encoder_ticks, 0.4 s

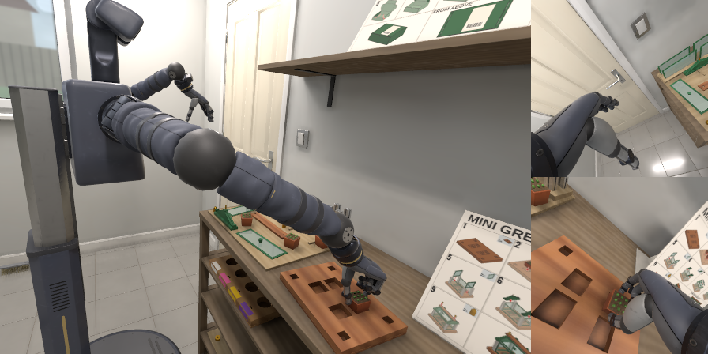R joints 54 87 -84 78 85 -24 9, 465 -646 47, -1 -6 -100, 97 -23 0, 23, tips 15 21 124, 15 73 125, 6 45 63, -10 43 56, -22 42 51. L joints 103 67 -69 125 82 -94 56, 456 259 388, 0 0 -100, -100 0 0, 96, tips 15 12 123, 21 -106 124, 4 -106 125, -13 -107 122, -28 -104 102. Torso joints 773. Base. Camera -79 -930 484, 60 75 -26, 79 -61 8
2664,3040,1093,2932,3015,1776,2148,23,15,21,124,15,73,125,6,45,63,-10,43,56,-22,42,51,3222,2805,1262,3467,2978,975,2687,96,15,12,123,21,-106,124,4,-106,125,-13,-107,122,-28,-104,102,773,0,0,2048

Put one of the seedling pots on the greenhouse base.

2661,3036,1090,2936,2973,1778,2183,8,16,35,121,17,59,122,6,44,63,-10,42,56,-22,42,51,3222,2805,1262,3467,2978,975,2687,96,15,12,123,21,-106,124,4,-106,125,-13,-107,122,-28,-104,102,773,0,0,2048
